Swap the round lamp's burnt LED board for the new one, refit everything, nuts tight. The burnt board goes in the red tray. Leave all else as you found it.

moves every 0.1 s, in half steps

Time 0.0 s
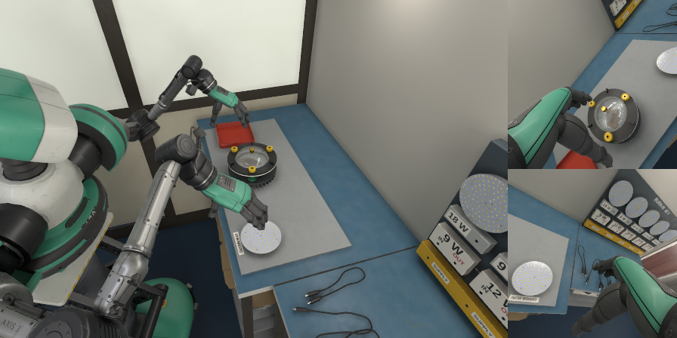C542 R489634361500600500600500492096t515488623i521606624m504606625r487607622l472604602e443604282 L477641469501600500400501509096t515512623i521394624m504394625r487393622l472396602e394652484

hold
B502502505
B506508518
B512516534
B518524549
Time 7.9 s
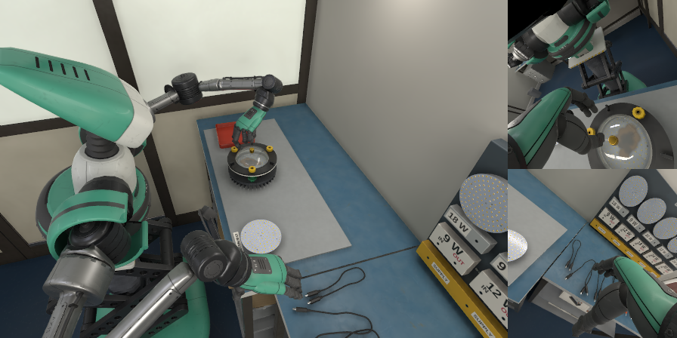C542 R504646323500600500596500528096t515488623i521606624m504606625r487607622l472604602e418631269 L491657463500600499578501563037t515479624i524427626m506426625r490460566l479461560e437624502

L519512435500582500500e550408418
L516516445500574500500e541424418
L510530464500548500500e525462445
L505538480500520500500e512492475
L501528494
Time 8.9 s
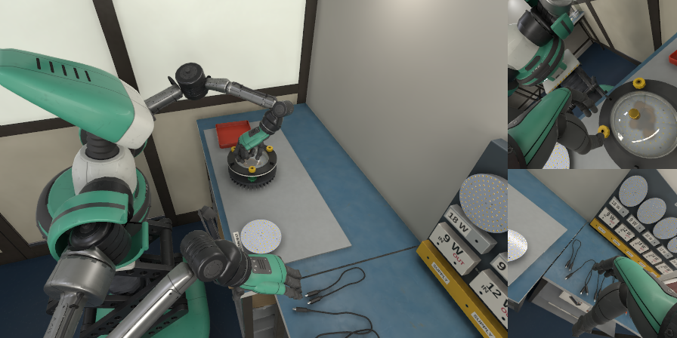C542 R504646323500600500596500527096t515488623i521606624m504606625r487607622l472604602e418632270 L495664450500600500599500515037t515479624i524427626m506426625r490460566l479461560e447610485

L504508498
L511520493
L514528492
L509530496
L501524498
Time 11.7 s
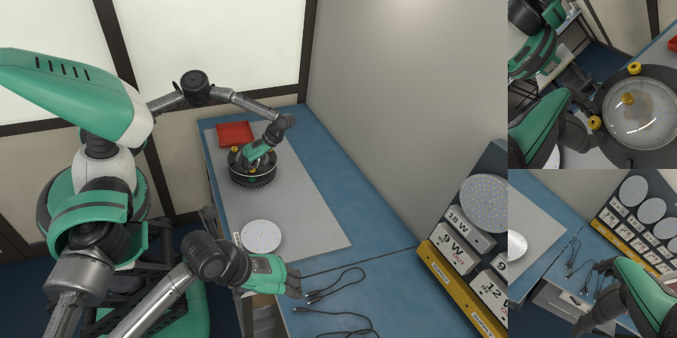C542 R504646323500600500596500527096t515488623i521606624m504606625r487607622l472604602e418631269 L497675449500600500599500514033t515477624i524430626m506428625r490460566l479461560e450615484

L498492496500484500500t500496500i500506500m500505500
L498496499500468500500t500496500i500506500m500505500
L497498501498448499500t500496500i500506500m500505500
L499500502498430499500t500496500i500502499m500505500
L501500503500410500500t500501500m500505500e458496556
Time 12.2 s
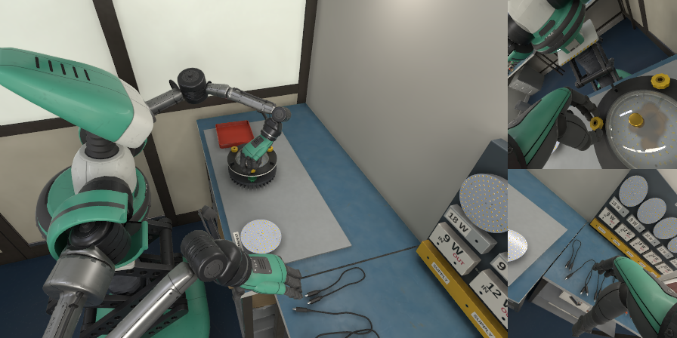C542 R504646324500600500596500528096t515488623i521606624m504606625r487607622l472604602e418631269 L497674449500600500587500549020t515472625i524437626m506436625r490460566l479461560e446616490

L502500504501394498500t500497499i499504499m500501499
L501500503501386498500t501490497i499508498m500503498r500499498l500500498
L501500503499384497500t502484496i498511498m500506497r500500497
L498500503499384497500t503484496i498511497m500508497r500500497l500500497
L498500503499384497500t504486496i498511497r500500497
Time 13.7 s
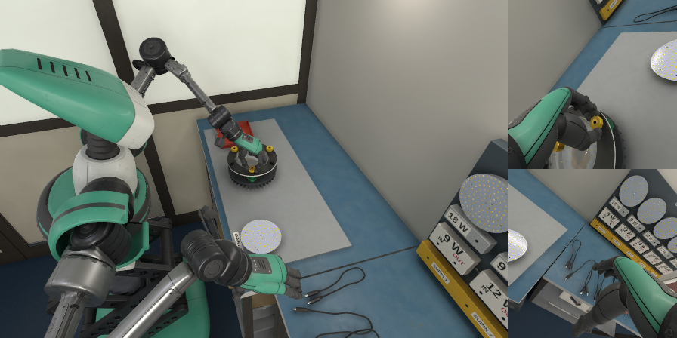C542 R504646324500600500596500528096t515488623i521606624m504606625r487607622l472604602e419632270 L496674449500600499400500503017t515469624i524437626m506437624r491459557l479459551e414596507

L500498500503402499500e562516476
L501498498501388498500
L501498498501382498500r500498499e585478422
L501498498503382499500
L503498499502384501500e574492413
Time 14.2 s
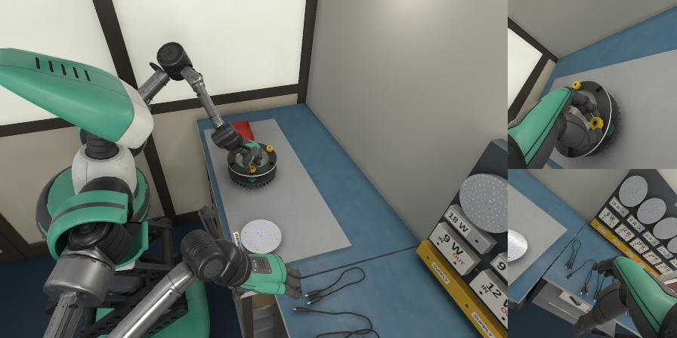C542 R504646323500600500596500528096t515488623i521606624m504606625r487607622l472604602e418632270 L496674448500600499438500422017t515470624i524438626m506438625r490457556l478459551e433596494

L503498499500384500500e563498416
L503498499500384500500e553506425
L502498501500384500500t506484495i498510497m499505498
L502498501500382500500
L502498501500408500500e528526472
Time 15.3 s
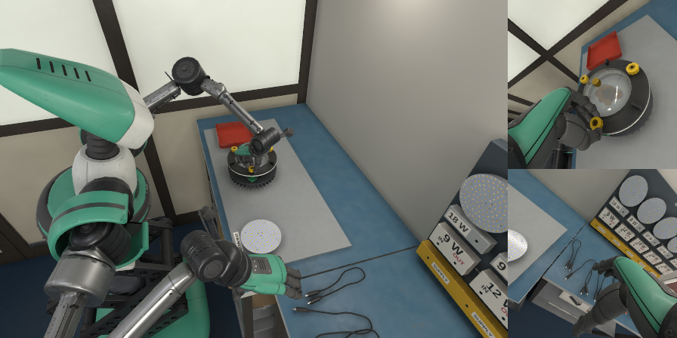C542 R504646323500600500596500527096t515488623i521606624m504606625r487607622l472604602e418632270 L496674448500600501557500418017t515470624i524438626m505438625r490457556l478459551e448601475

L502490501499548502500t500501500i500499500m500499500
L501488503498592499500t500501500i500498500m500498500e469468528
L499492502498614499500t501502500i500498499m500498499e457464542
L498496499499618502500t500503500i500497500m500497500e451472552
L498500499501618503500t500504500i500493500m500496500r500502504l500500502
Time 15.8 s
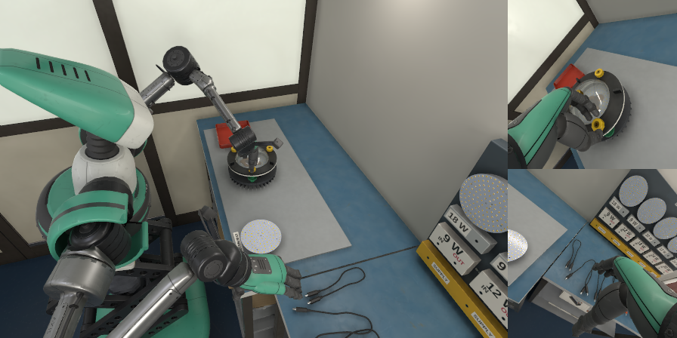C542 R504646323500600500596500528096t515488623i521606624m504606625r487607622l472604602e418632270 L497672449500600500492500400022t515473624i524435626m505435625r490457556l478459551e440594484

L500498500500618500500i500495500m501496500l500501503e434494577
L500500500500620500500i500497499r500502507l500502506
L497500501499618502500r500500504e420522585
L497502501499614502500r500500504l500500503
L500500500497610501500l501500502e427542569
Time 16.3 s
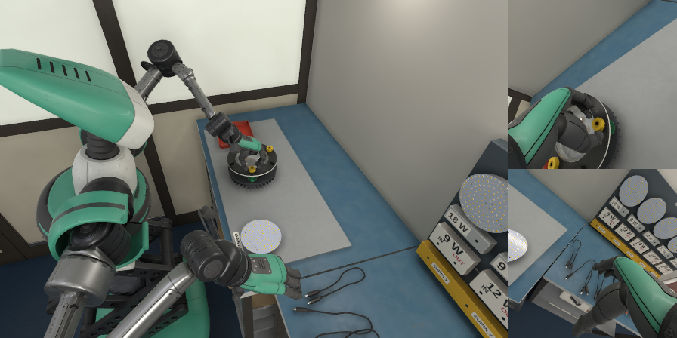C542 R504647323500600500596500527096t515488623i521606624m504606625r487607622l472604602e419632270 L496672448499600500407499463031t515476624i524430625m506430625r490459563l478461557e421598505

L502500501497598501500r500500502
L501500503498588499500
L502500501498582499500r500501501l500500501
L502500501497582501500r500501501e493558524
L502500501499582502500
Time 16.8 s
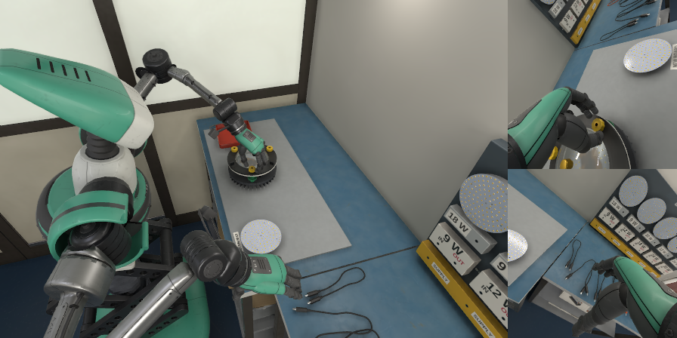C542 R504646323500600500596500527096t515488623i521606624m504606625r487607622l472604602e418632270 L497672448500600501416500554031t515476624i524430625m506430625r490460565l479461559e412610515

L501502503499582502500
L500500500499590502500
L498500499499596502500
L501500498499604502500e569526469
L503500499499614502500
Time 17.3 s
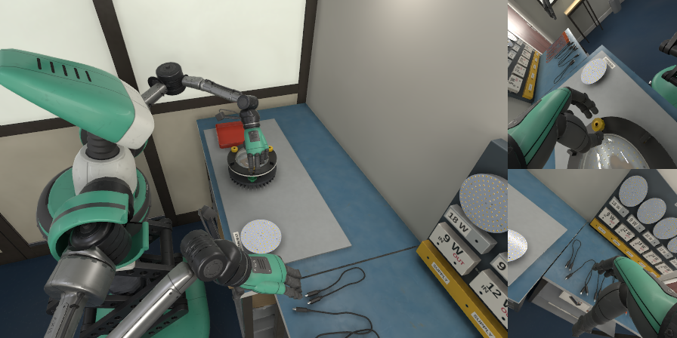C542 R504646324500600500596500527096t515488623i521606624m504606625r487607622l472604602e419632270 L497672449500600501485499599031t515476624i524430625m506430625r490460566l479461559e424620512

L501502498499618502500e585514441
L500506500500620500500
L500506500500620500500e580504422
L500508500502620501500
L500504500502588501500
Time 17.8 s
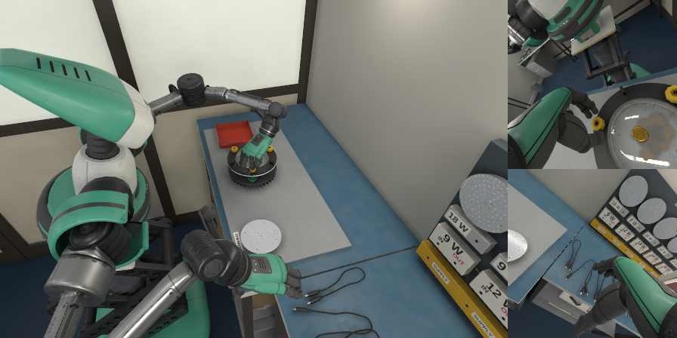C542 R504646324500600500596500528096t515488623i521606624m504606625r487607622l472604602e418632270 L497674448500600498582501557031t515476624i524430625m506430625r490460566l479461559e445623494

L500502500503542502500
hold
L499500502503500499500
hold
Lt500499500
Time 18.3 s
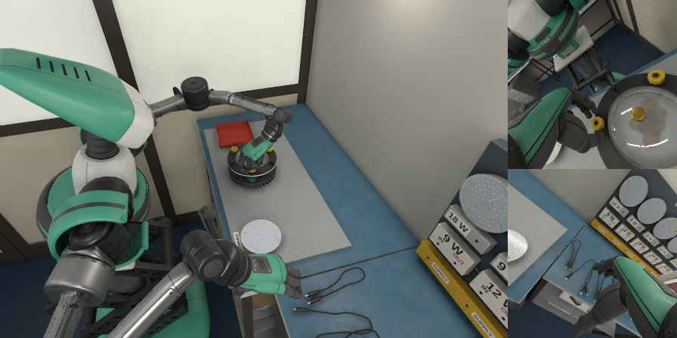C542 R504646324500600500596500528096t515488623i521606624m504606625r487607622l472604602e418632270 L497674448500600500591500542031t515476624i524430625m506430625r490460566l479461559e448623490

L499500502t500495500i500504500m500505500
L500500504500498500500
L500500504500496500500t500495500i500504500m500505500
L499500502500494500500t501500500i500504500m500505500
L499500502501466498500t501501500i500504500m500505500e485494521
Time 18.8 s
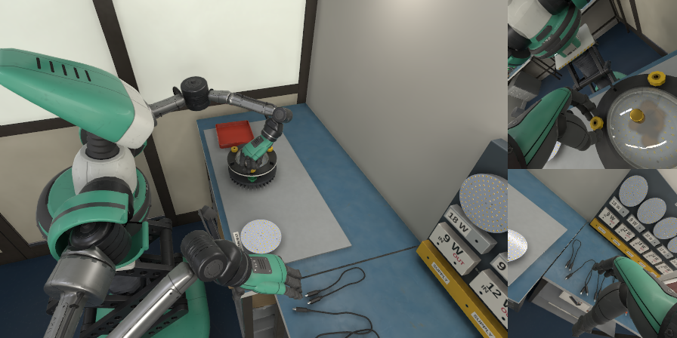C542 R504646323500600500596500527096t515488623i521606624m504606625r487607622l472604602e418632270 L497674449500600500588500547021t515472625i524435625m506436625r490460566l479461559e447623491

L501500503501420498500i500505500m500499500
L501500505501390498500t500497500i500501500m500501500e437496572
L499500506498382499500t501492498i499502499m500504498r500500499l500500499
L498500503498380499500t501487497i499505498m500508497r500500497l500500497e407490576
L498500503499380497500t502487496i499507498m499509496l501500497
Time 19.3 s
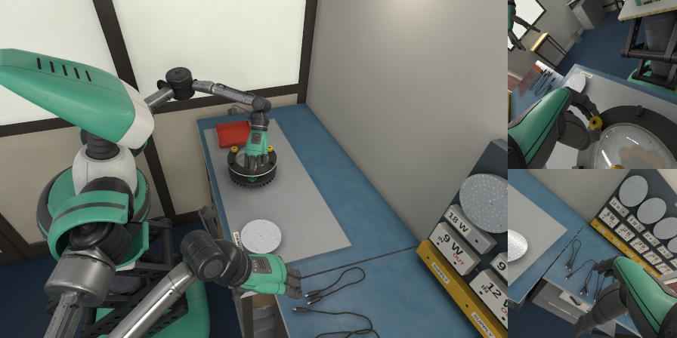C542 R504646324500600500596500528096t515488623i521606624m504606625r487607622l472604602e418632270 L496674449500600501519499598018t514469624i524436625m507435626r490460564l478461558e431622508

L496500502499384497500m499509497r500500497e412482551
L497500501498390499500t503489497r500500497l501499498
Re498502499 L497500501498398499500l501499498e441458519
L497500501499408497500r500500497l500500498
L497498501501416498500t501489497l500500498
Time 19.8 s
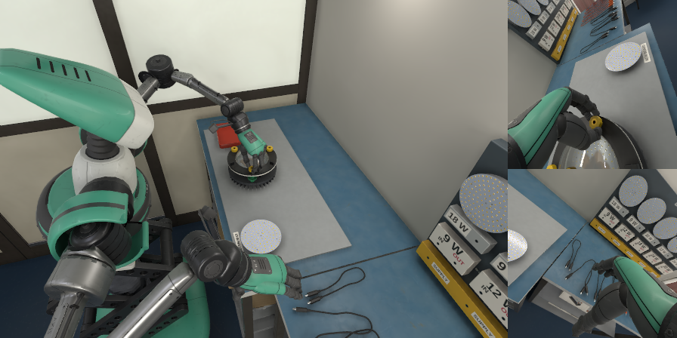C542 R504646323500600500596500527096t515488623i521606624m504606625r487607622l472604602e418632270 L496674449500600500424500565017t515468624i524436625m506436626r491460560l479460554e413613516

L497500501501420498500r500499497l500500498
L497500498501418498500e505490496
L497500498501418498500l500499498e523520497
L498500499500410500500r499499499e544524488
L498498499500396500500
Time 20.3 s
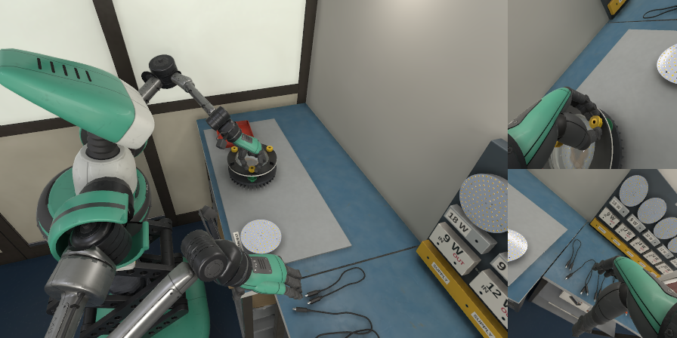C542 R504646324500600500596500527096t515488623i521606624m504606625r487607622l472604602e419632270 L496674449499600499400499492017t515468624i524436625m506435626r490459557l479459551e416613514

L499498497501384498500e584472443
L500498496503380499500t501490497m500509496r500499499l500499499
L501498498503380499500e591466412
L501498498503380499500
L501498498503382499500e567476409
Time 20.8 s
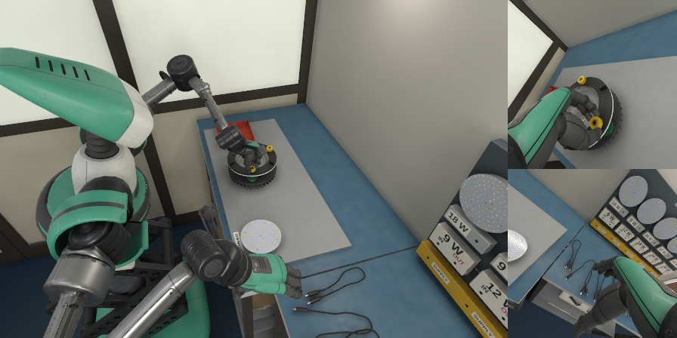C542 R504646323500600500596500528096t515488623i521606624m504606625r487607622l472604602e418632270 L496674448500600499462499407017t514469624i524437625m506436625r490458556l478458551e438607496

L501498498502382501500t501491497i499505498m500506497r500499500e549456404
L500498500502382501500t502489497i498506498m500507498e535452405
L501498503501382498500t502488497e527468418
L501496503501404498500m500508497
L499496502500450500500i499506498
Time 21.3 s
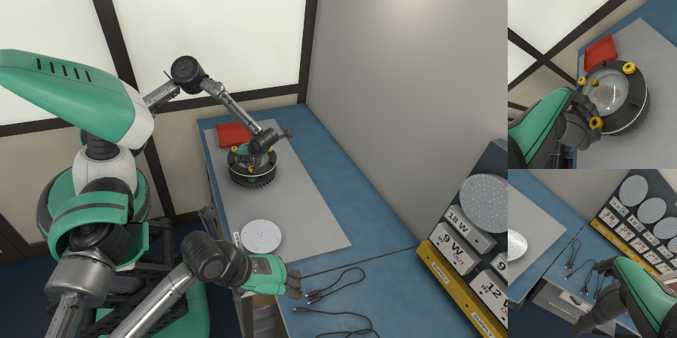C542 R504647323500600500596500527096t515488623i521606624m504606625r487607622l472604602e419632270 L497674448500600500555500417018t514469624i523437625m506436626r490457556l478458550e448599475

hold
hold
L500496500500500500500
hold
hold
Lt501493498i499503499m500504498
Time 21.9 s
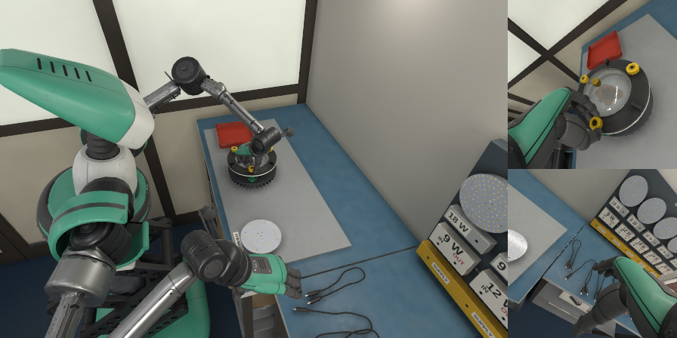C542 R504646324500600500596500528096t515488623i521606624m504606625r487607622l472604602e419632270 L497674448500600500557500418018t514470624i524437625m507436625r490457556l478458550e448600475

L500492500500508500500t500499500i500501500m500501500e495488497
L500490500500550500500t500501500i500499500m500499500e483476509
L499488502500594500500t500501500i500498500m500499500e469466526
L499492502500614500500t500502500i500498500m500498500e457466542
L499496502499618502500t500503500i500497500m500497500e452476555
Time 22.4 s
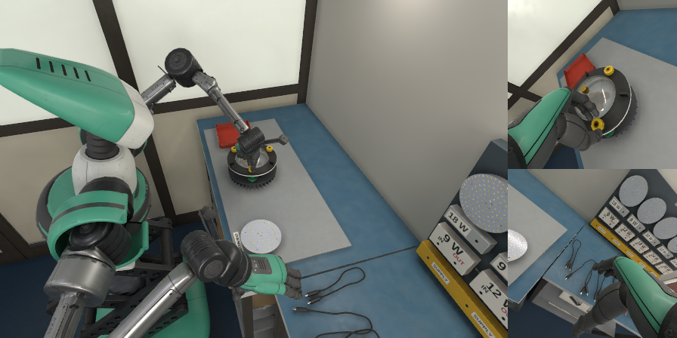C542 R504647323500600500596500528096t515488623i521606624m504606625r487607622l472604602e419632270 L497672449500600500503500400022t514472624i524435625m507434626r490457556l478458550e443594480

L500498500499618502500t500504500i500496500m500495500r500501502l500501501
L498498499500618500500i500496500m500497499r500500504l501502505e435492576
L497500501500618500500t501502500r500501504l500502504
L497500501499618502500r500503504l501502506e422524586
L498502499499616502500r500503504e424554590
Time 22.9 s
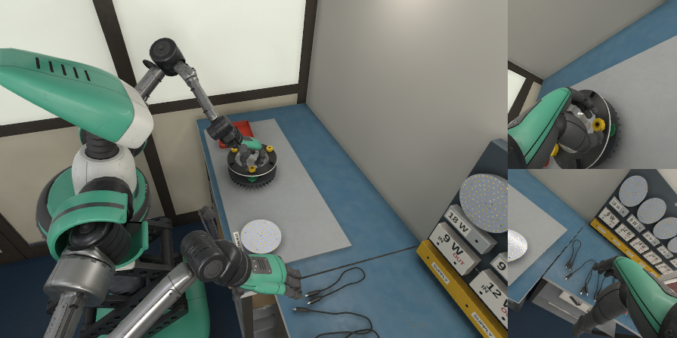C542 R504646323500600500596500528096t515488623i521606624m504606625r487607622l472604602e418632270 L497672448500600500417500444030t515476624i524431625m507430625r490458560l478460555e425594500

L500502500499612502500r500501505l501500504
L501502503497602501500l500500502
L501500503497590501500r500500502
L501500503497582501500r500500501
L502502501497580501500
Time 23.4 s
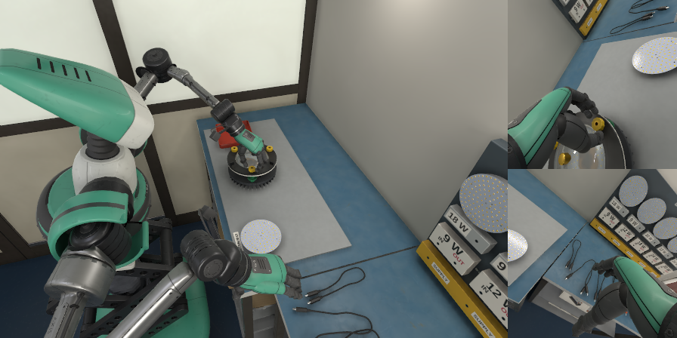C542 R504646323500600500596500527096t515488623i521606624m504606625r487607622l472604602e419632270 L496672448500600501409499542030t515476624i524431625m507430625r490460566l479461559e412608514

L502502501497582501500
L501500503499584502500
L499500502499590502500
L500500500497598501500
L501500498497606501500e567524469
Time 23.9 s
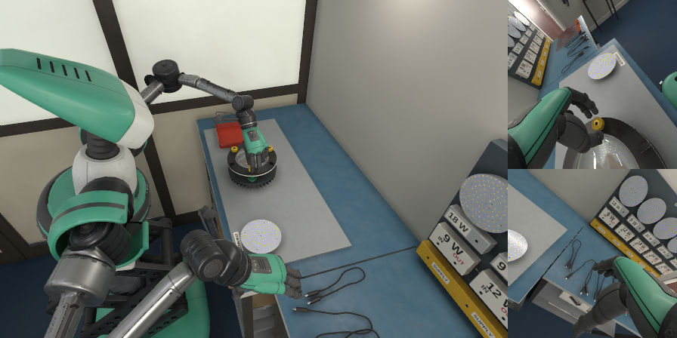C542 R504646324500600500596500527096t515488623i521606624m504606625r487607622l472604602e419632270 L496672449500600500468500595030t515476624i524431625m507430625r490460566l479461559e420619514

L501500498500614500500
L501502498500618500500e589512439
L500506500500620500500
L502506501502620501500e578506423
L500508500502618501500
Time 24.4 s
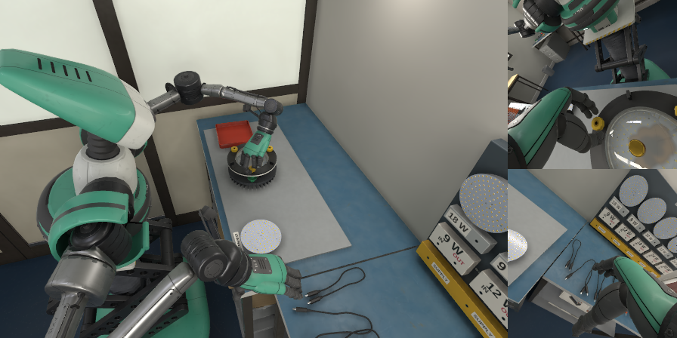C542 R504647323500600500596500527096t515488623i521606624m504606625r487607622l472604602e419632270 L497673449501600499560501580030t515476624i524431625m507430625r490460566l479461559e442622498

L500506500503584502500
L500502500503538502500
Le506490490
hold
L499500502
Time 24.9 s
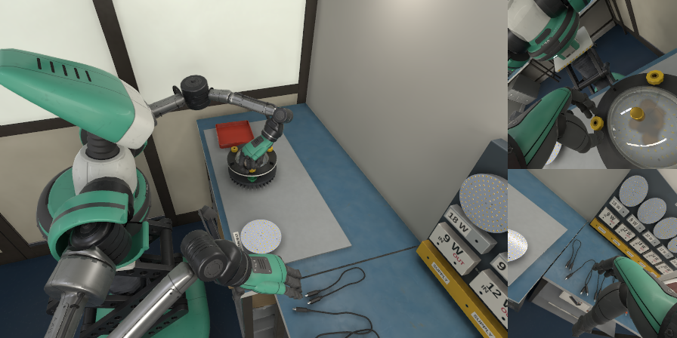C542 R504646324500600500596500528096t515488623i521606624m504606625r487607622l472604602e419632270 L497674449499600499591501541030t515476624i524431625m507430625r490460566l479461559e448622490

Lt500499500m500501500
L500500500501498498500t500495500i500504500m500504500
L499500502501496498500
L499500502500496500500t500496500i500504500m500505500
L500500500500494500500t500499500i500504500m500505500
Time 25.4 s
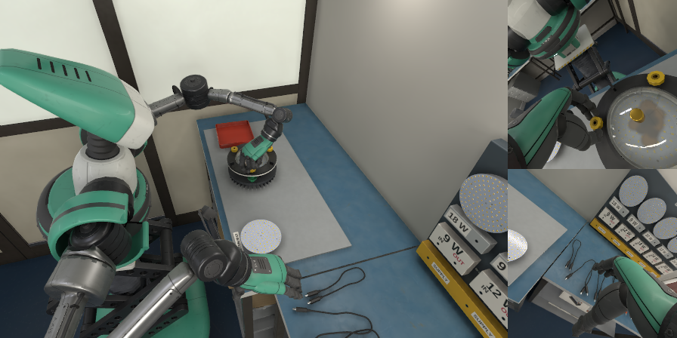C542 R504646324500600500596500527096t515488623i521606624m504606625r487607622l472604602e419632270 L497674449500600500590500544022t515472624i524435625m507435625r490460566l479461559e447622491

L500500500500462500500t500501500i500504500m500505500
L500500504501416498500t500499500i499500500m499500500e459502555
L499502506501388498500t501493498i499502499m500502499r500500499
L499502506498380499500t501488497i499504499m500505498r500500497l501500498e420494578
L498500503498380499500t501486496i499507498m500507497
